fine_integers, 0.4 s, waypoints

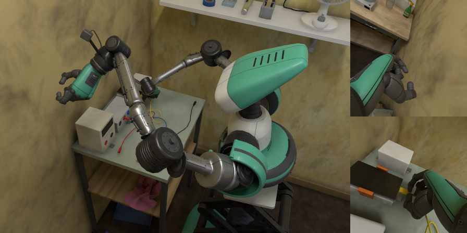R 594 -314 831, 27 -2 -96, -6 -100 0, 0, tips 18 39 103, 21 55 106, 6 43 70, -10 40 62, -21 39 56. L 623 259 1295, 89 7 -46, 27 -88 39, 14, tips 17 -27 107, 17 -67 108, 6 -44 74, -10 -40 66, -22 -39 60. Base. Camera 68 861 1901, 21 -70 -68, -94 -34 6
59433,-31354,83098,31007,-941,4315,0,1777,3932,10349,2134,5484,10588,625,4327,6969,-985,4032,6178,-2114,3938,5591,62296,25919,129506,24432,6618,15141,1378,1740,-2682,10653,1720,-6738,10758,645,-4381,7415,-966,-4031,6562,-2171,-3949,5958,0,0,0

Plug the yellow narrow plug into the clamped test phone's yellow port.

59326,-31259,83268,31026,-841,4380,0,1796,3744,10447,1935,5321,10490,628,4336,7065,-979,4040,6215,-2092,4004,5649,62535,26000,129365,24446,6627,15113,1404,1659,-2683,10627,1685,-6749,10751,644,-4389,7384,-967,-4032,6567,-2114,-3924,5922,36,-1,17
